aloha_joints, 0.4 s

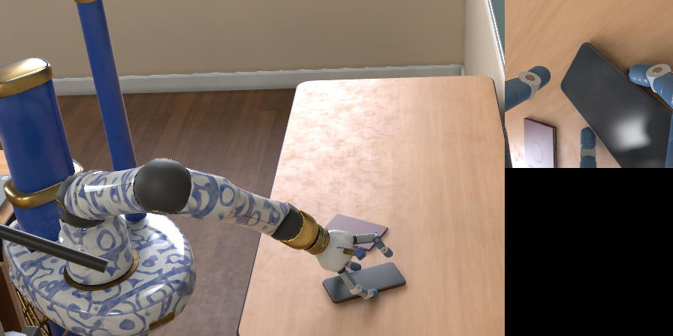R joints -1 60 56 119 -145 25 -85, 401 450 31, 25 66 -70, -25 -66 -71, 86, tips 0 -50 147, 46 25 147, -45 25 147. Torso joints 464. Camera 1457 -483 1147, -72 46 -51, 59 80 -11
[-0.011, 1.045, 0.978, 2.069, -2.530, 0.439, -1.483, 0.61, 0.000, -0.050, 0.147, 0.046, 0.025, 0.147, -0.045, 0.025, 0.147, 0.464]

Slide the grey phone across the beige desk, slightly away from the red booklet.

[-0.023, 1.045, 1.056, 2.279, -2.484, 0.811, -1.267, 0.50, 0.000, -0.050, 0.147, 0.039, 0.026, 0.147, -0.041, 0.027, 0.147, 0.464]
